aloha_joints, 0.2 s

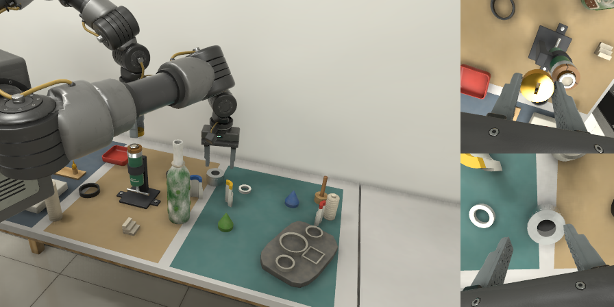R joints 93 8 -124 55 -64 21 -69, 656 -187 76, 1 0 -100, -49 87 -1, 66. L joints 118 -7 -117 95 -57 25 130, 470 -31 212, 0 0 -100, -90 -44 0, 38. Torso joints 688. Base. Camera -172 -768 710, 72 47 -51, 58 -82 5
[2.054, -0.130, -2.042, 1.666, -0.995, 0.428, 2.266, 0.35, 1.632, 0.141, -2.158, 0.954, -1.109, 0.364, -1.203, 0.60, 0.688, 0.000, 0.000, 0.000]

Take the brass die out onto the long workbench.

[2.008, -0.085, -2.109, 1.562, -0.999, 0.440, 2.266, 0.27, 1.653, 0.197, -2.148, 0.930, -1.153, 0.386, -1.145, 0.60, 0.689, 0.000, 0.000, 0.000]
